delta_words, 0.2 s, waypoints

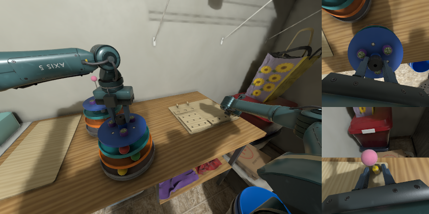R 488 423 593, 61 64 47, 60 1 -80, 34. L -148 251 314, 0 100 0, 100 0 -1, 39. Base. Camera 462, 0 54 84, 100 0 0

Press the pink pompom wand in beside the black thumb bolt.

R right 0 L near 1 cw 27 close 5 B500500500
